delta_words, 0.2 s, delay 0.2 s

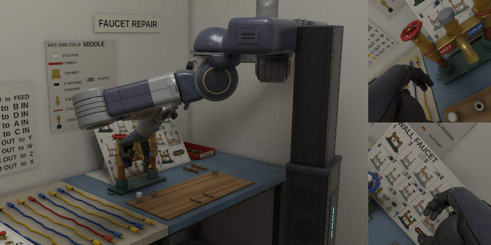R -15 288 1709, 0 100 0, -88 0 47, 30, tips 15 24 124, 24 69 125, 7 69 125, -10 40 66, -22 39 60. L -156 430 1379, 0 100 0, 78 0 -62, 63, tips 15 -7 124, 24 -86 126, 7 -86 126, -10 -40 66, -21 -40 59. Base. Camera 1380, 0 20 98, 100 0 0

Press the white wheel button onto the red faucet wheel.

R right 0 close 1t500500500i500499500m500500500r500500500l501500499 L right 9 down 61 near 14 ccw 10 open 1t500500500i500501500r500500500l500501501 B500500500
